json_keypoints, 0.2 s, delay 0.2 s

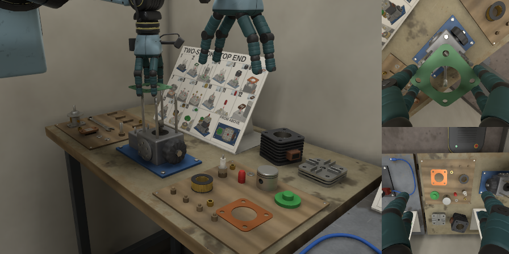R 397 -260 314, 0 0 -100, 0 100 0, 112, tips 19 -66 131, 19 66 131, -19 66 131, -19 -66 131. L 425 61 205, 0 0 -100, -70 -71 0, 88, tips 19 52 131, 19 -52 131, -19 -52 131, -19 53 132. Base. Camera -68 -682 412, 61 71 -34, 76 -65 0
{"right": {"points": [397.1, -260.4, 433.5, 396.9, -326.0, 313.4, 396.9, -194.3, 313.6], "thumb": [18.6, -65.8, 131.2], "index": [18.6, 65.7, 131.2], "middle": [-18.6, 65.7, 131.2], "ring": [-18.6, -65.7, 131.2]}, "left": {"points": [424.4, 60.4, 325.5, 387.1, 22.2, 205.2, 462.7, 99.1, 205.8], "thumb": [18.6, 51.8, 131.4], "index": [18.6, -52.2, 131.5], "middle": [-18.6, -52.1, 131.5], "ring": [-18.6, 52.6, 131.5]}, "base": [0.0, 0.0, 0.000]}

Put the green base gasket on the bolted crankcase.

{"right": {"points": [397.2, -260.4, 433.5, 396.9, -326.0, 313.4, 397.0, -194.3, 313.6]}, "left": {"points": [439.3, 46.3, 320.3, 407.2, 12.0, 200.5, 472.5, 78.4, 200.2], "thumb": [18.7, 47.0, 132.0], "index": [19.6, -43.1, 132.5], "middle": [-17.6, -43.1, 132.5], "ring": [-17.6, 43.6, 132.5]}, "base": [-0.1, -0.1, 0.000]}
